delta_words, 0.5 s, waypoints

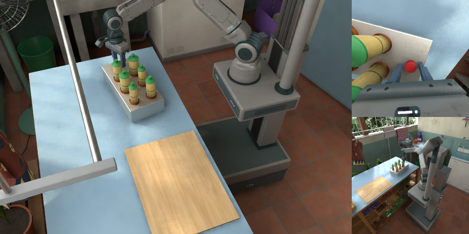R -264 999 1262, 0 100 -2, -74 1 67, 45. Base. Camera 1896, 0 74 67, 100 0 0

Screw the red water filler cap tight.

R away 1 ccw 60 tipleft 1 B500500500
